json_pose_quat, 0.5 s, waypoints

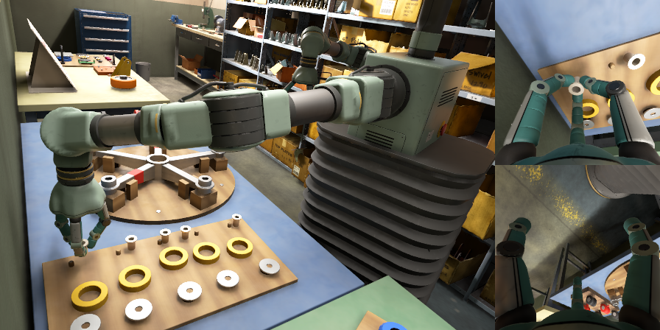R 428 -144 199, 0 0 -100, 0 100 0, 142, tips 0 -82 147, 71 41 147, -71 41 147. L 328 732 54, 0 0 -100, -7 -100 0, 11, tips 0 12 146, 12 -7 146, -13 -7 146. Base. Camera -241 957 523, 57 -71 -42, -74 -66 12
{"right": {"position": [0.428, -0.144, 0.199], "rotation": [0.001, 0.000, -1.000, 0.001], "gripper": 0.142, "thumb": [0.000, -0.082, 0.147], "index": [0.071, 0.041, 0.147], "middle": [-0.071, 0.041, 0.147]}, "left": {"position": [0.328, 0.732, 0.054], "rotation": [0.002, 0.999, -0.033, 0.002], "gripper": 0.011, "thumb": [0.000, 0.012, 0.146], "index": [0.012, -0.007, 0.146], "middle": [-0.013, -0.007, 0.146]}, "base": [0.000, 0.000, 0.000]}

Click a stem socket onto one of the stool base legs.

{"right": {"rotation": [0.001, 0.000, -1.000, 0.000]}, "left": {"position": [0.400, 0.665, 0.125], "rotation": [0.002, 0.999, -0.033, 0.001], "gripper": 0.000, "thumb": [0.000, 0.000, 0.140], "index": [-0.004, 0.002, 0.137], "middle": [0.003, 0.001, 0.137]}}
